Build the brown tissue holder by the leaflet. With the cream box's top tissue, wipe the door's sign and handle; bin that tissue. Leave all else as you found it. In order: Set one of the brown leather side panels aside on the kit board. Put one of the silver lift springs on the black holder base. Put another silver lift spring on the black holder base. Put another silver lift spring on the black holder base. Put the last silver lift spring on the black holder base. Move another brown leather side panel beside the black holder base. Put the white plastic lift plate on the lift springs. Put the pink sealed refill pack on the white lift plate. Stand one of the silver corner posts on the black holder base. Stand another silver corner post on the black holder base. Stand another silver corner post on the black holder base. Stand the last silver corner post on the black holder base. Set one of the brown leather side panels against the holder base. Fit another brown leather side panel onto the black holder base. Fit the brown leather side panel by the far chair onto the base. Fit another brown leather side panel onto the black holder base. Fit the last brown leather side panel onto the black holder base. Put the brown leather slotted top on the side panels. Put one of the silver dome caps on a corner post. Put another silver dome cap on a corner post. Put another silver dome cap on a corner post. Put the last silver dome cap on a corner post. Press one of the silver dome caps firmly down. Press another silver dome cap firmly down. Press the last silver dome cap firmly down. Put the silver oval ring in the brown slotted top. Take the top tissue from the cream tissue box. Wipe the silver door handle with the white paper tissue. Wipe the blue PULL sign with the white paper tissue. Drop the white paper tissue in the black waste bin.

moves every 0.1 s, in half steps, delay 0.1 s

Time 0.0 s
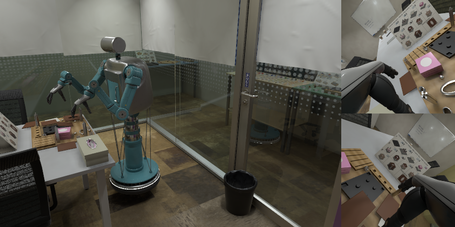C520 R272642722500600500420500439096t515488623i521606624m504606625e316641785 L346644649500600500580500561096t515512623i521394624m504394625e412651665

hold
B503497498
B512490492
B524480484
B534471478
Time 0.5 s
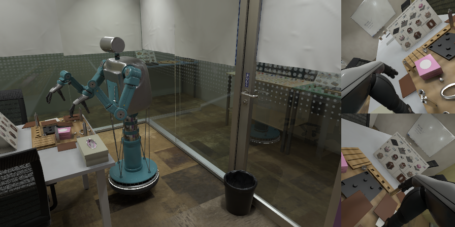C520 R268642724499600500419500441096t515488623i521606624m504606625e314641786 L341644650500600500581500559096t515512623i521394624m504394625e409651665

B540465474
B542463473
B540465474
B534471477
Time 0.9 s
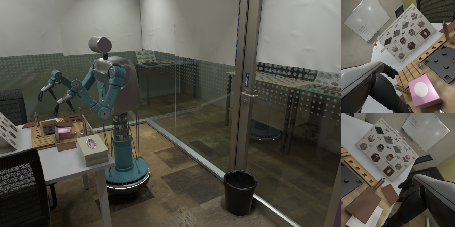C520 R239643740500600500415500448096t515488623i521606624m504606625e290641798 L306644659500600500585500552096t515512623i521394624m504394625e373651668

B525479482
B514488490
hold
hold
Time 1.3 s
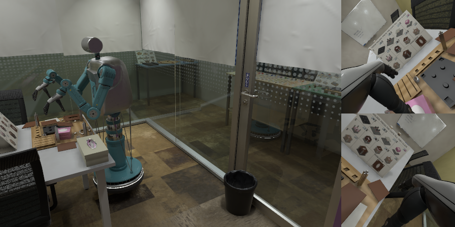C520 R229643747500600500413500451096t515488623i521606624m504606625e282641803 L293645664500600500587500549096t515512623i521394624m504394625e361651670

hold
hold
hold
hold
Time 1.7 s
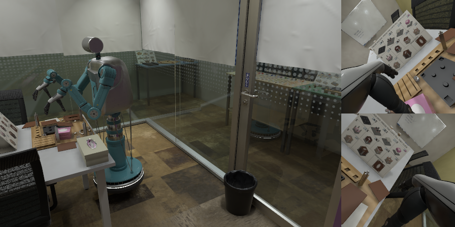C520 R230642746500600500413500451096t515488623i521606624m504606625e283641802 L294644664500600500587500549096t515512623i521394624m504394625e362651670

hold
R514498503500486500500 L511496489500514500500e515498473
R529496508500472500500 L525494475500528500500e533494444
R541494512500460500500 L536490464500540500500e550486421
R547492515500454500500 L542490458500546500500e561478411
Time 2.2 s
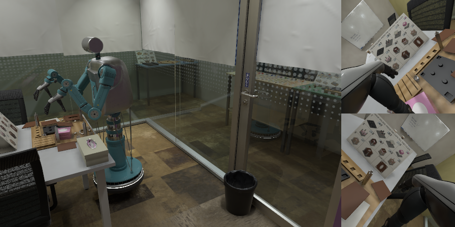C520 R233642747500600500418500443096t515488623i521606624m504606625e284641805 L296644661500600500592500540096t515512623i521394624m504394625e365650665

R549492517500450500500e503488556 L546488455500550500500e571468406
R551494517500448498500e499482560 L546488455502552500500e577460410
R551492515500450498500 L546486457502552500500e580450418
R549492513500452498500e502482542 L544488458502548500500e569454436
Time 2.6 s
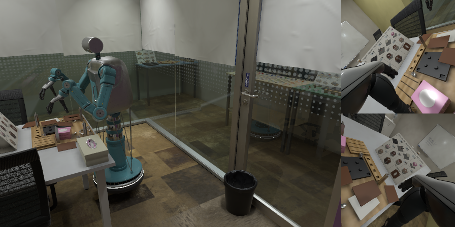C520 R245640751500600500447500415096t515488623i521606624m504606625e285639817 L307641651500600500600500500096t515512623i521394624m504394625e383641641

R541494512500458500500e496476544 L536490464502540500500
R531496510500468500500e498482534 L527492474502530500500
R516498505500484498500 L515496485500516500500
hold
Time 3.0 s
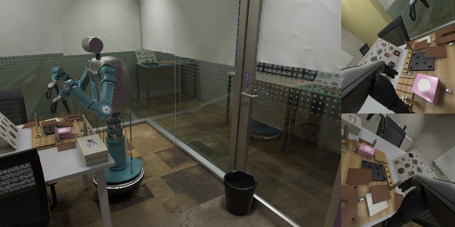C520 R253639753499600500472500404096t515488623i521606624m504606625e285636824 L314639644499600500597501474096t515512623i521394624m504394625e391637636

hold
hold
R507498488500492502500
R517500473500486504500
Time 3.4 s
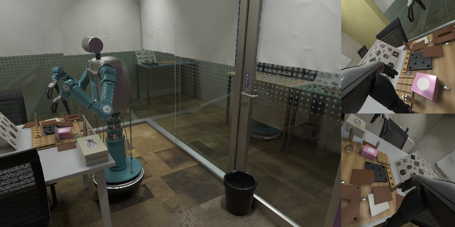C520 R253639753500600500472500404096t515488623i521606624m504606625e285636824 L314639644500600500596500473096t515512623i521394624m504394625e391637636

R527522452498476506500 L500500500
R535550438499470510500
R538566430499466510500
R540568428499464510500
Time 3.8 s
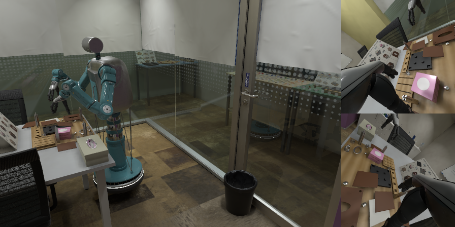C520 R258644744495600499488499401096t515488623i521606624m504606625e285638820 L314639644500600500596500473096t515512623i521394624m504394625e391637636

R540566428497464512500
R540566430497464512500
R540566430497464510500e520524457
R540566430499464510500
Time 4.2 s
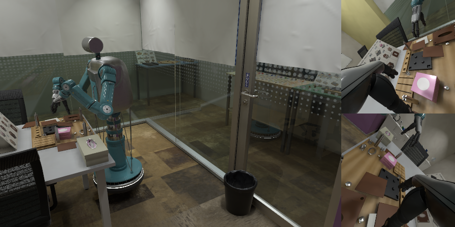C520 R266658728488599496515498401096t515488623i521606624m504606625e288643812 L314639644500600500596500473096t515512623i521394624m504394625e391637636

R540564430499466510500
R536560434497468510500
R529554448496474508500
R520544465498482506500
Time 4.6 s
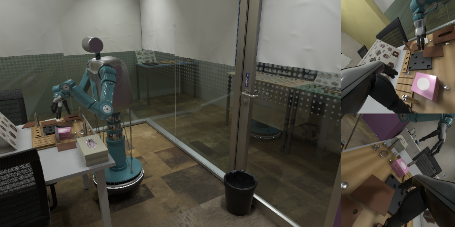C520 R275674712482598490542499409096t515488623i521606624m504606625e292648801 L314639644500600500596500473096t515512623i521394624m504394625e391636636

R511526481500490504500
hold
hold
hold
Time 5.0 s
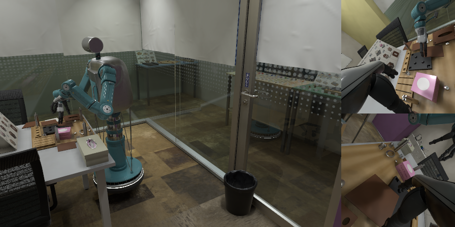C520 R277678708480597489548500412096t515488623i521606624m504606625e292648799 L314639644500600500596500473096t515512623i521394624m504394625e391636636

Rt500499500i500502500
Rt500493497i500508496m500505498
Rt499486493i500515492m500513493
Rt500481488i500520487m500516489
Rt502482487i500519485m500515488
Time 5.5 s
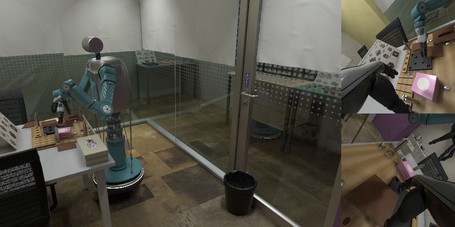C520 R277678708480597489548500412096t515481620i521610622m504611623e292648799 L314639644500600500596500473096t515512623i521394624m504394625e391636636

Rt500489490m500511491
Rt501494494m500509493
Rt499498497m500505496
Rt498499499i500501499
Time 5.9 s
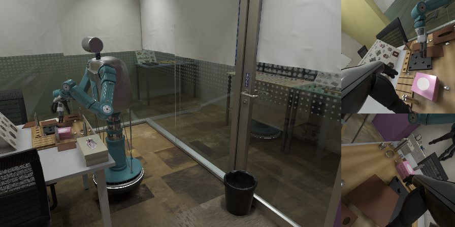C520 R277678708480597489548500412096t516464607i521629608m504629609e292648799 L314639644500600500596500473096t515512623i521394624m504394625e391636636

Rt499505505i500494505m500493506
Rt500511509i500488510m500488510
Rt501511509i500488510m500488510
Rt501510507i500488509m500487509
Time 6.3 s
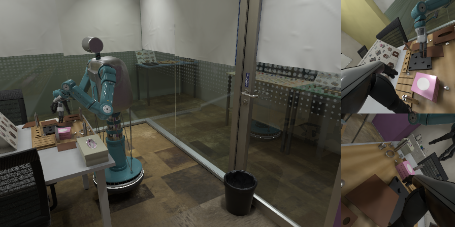C520 R277678708480597489548500412096t515470613i521622614m504622616e292648799 L314639644500600500596500473096t515512623i521394624m504394625e391636636

Rt501507504i500487508m500487508
Rt500505502i500493504m500494503
Rt500504502i500493504m500494503
Rt500505503
